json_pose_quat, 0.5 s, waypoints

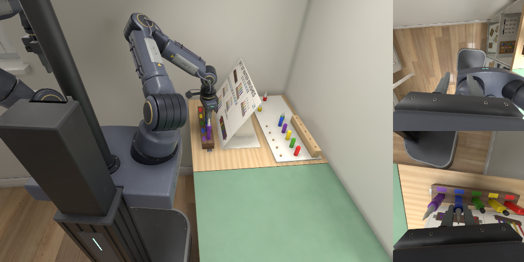R 365 -319 118, 0 0 -100, 94 35 0, 21. L 236 236 422, 0 0 -100, 0 -100 0, 40. Base. Camera -495 -352 806, 74 8 -67, 9 -100 -2
{"right": {"position": [0.365, -0.319, 0.118], "rotation": [0.002, 0.569, 0.823, 0.001], "gripper": 0.021}, "left": {"position": [0.236, 0.236, 0.422], "rotation": [0.002, 1.000, 0.000, -0.002], "gripper": 0.040}, "base": [0.000, 0.000, 0.000]}

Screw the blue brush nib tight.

{"right": {"position": [0.365, -0.320, 0.118], "rotation": [0.001, 0.579, 0.815, 0.001], "gripper": 0.036}}
